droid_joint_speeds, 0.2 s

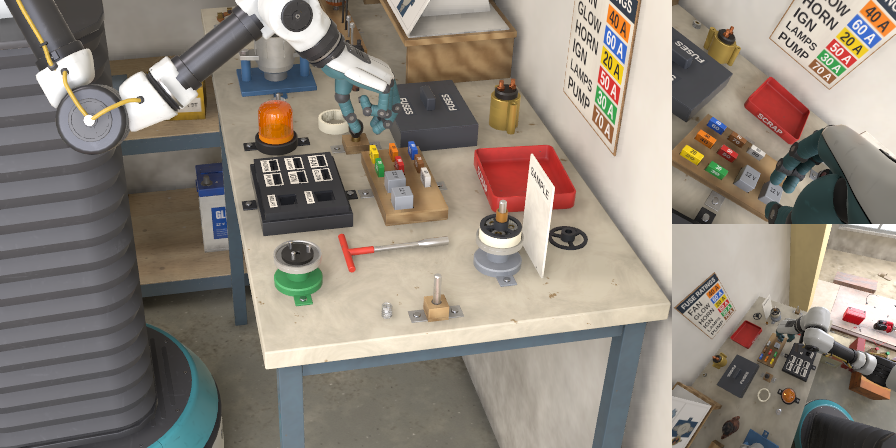R joints 16 28 109 23 -84 12, 504 -360 144, 2 -1 -100, 100 -7 2, 15, tips 15 32 124, 23 62 126, 6 62 125, -10 40 66, -21 39 60. Torso joints 425. Base. Camera 144 -1679 895, 19 80 -56, 97 -24 -1

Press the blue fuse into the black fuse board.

[0.12, -0.26, -0.10, -0.19, -0.13, -0.14, 0.84, 0.000, 0.000, 0.000, 0.000, 0.000, 0.000, 0.000, 0.000, 0.000, 0.000, 0.000, 0.000, 0.000, 0.000, 0.000, 0.000, 0.000, 0.000, 0.00]
